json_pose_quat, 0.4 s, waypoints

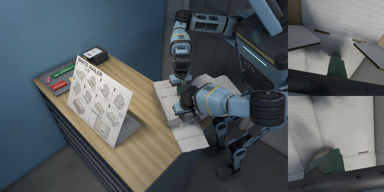R 471 -102 48, -1 9 -100, 100 0 -1, 0. L 514 37 17, 1 -24 -97, 100 -1 1, 0. Base. Camera 863 635 836, -17 -69 -71, -97 26 -2
{"right": {"position": [0.471, -0.102, 0.048], "rotation": [0.036, -0.706, -0.707, -0.030], "gripper": 0.000}, "left": {"position": [0.514, 0.037, 0.017], "rotation": [0.091, 0.705, 0.699, -0.083], "gripper": 0.000}, "base": [0.000, 0.000, 0.000]}

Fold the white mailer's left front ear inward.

{"right": {"position": [0.528, -0.130, 0.086], "rotation": [0.037, -0.706, -0.707, -0.030]}, "left": {"position": [0.512, 0.036, 0.011], "rotation": [0.089, 0.705, 0.698, -0.086]}}
